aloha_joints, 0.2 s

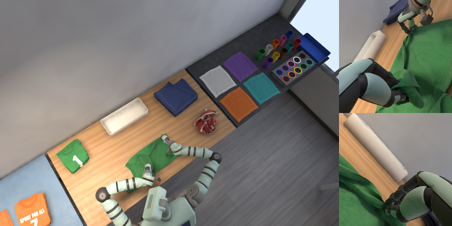R joints 64 84 -45 120 44 -56 83, 639 -266 817, 43 6 -90, 89 13 43, 0, tips 11 30 104, 18 41 105, 3 42 106. L joints 124 42 -74 122 101 -101 119, 462 -53 892, 1 0 -100, -92 38 -1, 0, tips 13 -31 105, 18 -41 105, 3 -39 106. Torso joints 81. Base. Camera 167 56 2662, 31 -24 -92, -50 -86 5
[2.172, 0.734, -1.288, 2.128, 1.767, -1.756, 2.082, 0.00, 0.013, -0.031, 0.105, 0.018, -0.041, 0.105, 0.003, -0.039, 0.106, 1.116, 1.467, -0.784, 2.097, 0.775, -0.981, 1.456, 0.00, 0.011, 0.030, 0.104, 0.018, 0.041, 0.105, 0.003, 0.042, 0.106, 0.081, 0.000, 0.000, 0.000]

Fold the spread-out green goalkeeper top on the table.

[2.171, 0.735, -1.287, 2.128, 1.767, -1.756, 2.081, 0.00, 0.018, -0.068, 0.082, 0.015, -0.017, 0.090, 0.005, -0.026, 0.097, 1.181, 1.466, -0.818, 2.067, 0.927, -1.014, 1.383, 0.01, 0.015, 0.053, 0.094, 0.017, 0.031, 0.100, 0.004, 0.039, 0.102, 0.081, 0.000, 0.000, 0.000]
